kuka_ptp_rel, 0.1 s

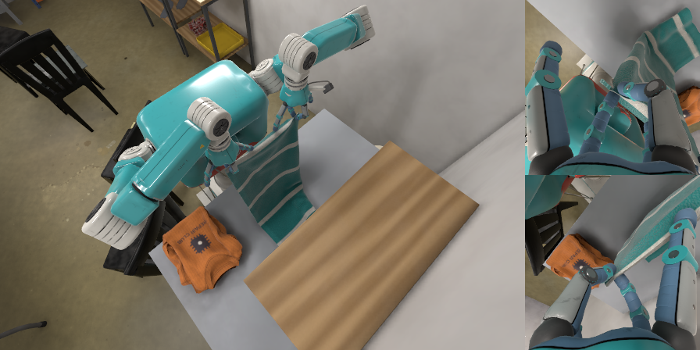R joints 125 46 -59 107 132 -104 95, 284 -72 323, 1 -1 -100, 100 4 1, 0, tips 0 -2 123, 85 0 118, 0 11 121, -75 0 122. L joints 125 71 -63 118 -41 104 88, 273 186 326, 0 -1 -100, 100 4 0, 1, tips 0 17 121, 76 0 122, 0 3 122, -76 0 122. Torso joints 323. Base. Camera 619 -172 949, -36 22 -90, 64 77 -7

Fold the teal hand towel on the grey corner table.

R: PTP_REL {A1 1.06, A2 -0.28, A3 0.46, A4 -1.68, A5 0.82, A6 -1.24, A7 -0.16}
R: GRIP(0.5)
L: PTP_REL {A1 1.04, A2 -0.49, A3 0.43, A4 -1.94, A5 0.83, A6 1.56, A7 0.01}
L: GRIP(0.0)
